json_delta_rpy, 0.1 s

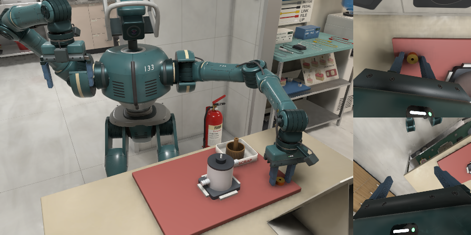R 379 -174 304, 0 0 -100, 0 100 0, 110. L 570 445 34, 0 0 -100, 14 -99 0, 41. Base. Camera 1231 71 642, -87 8 -49, 9 100 -1

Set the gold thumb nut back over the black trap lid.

{"left": {"grip": 0.03}}
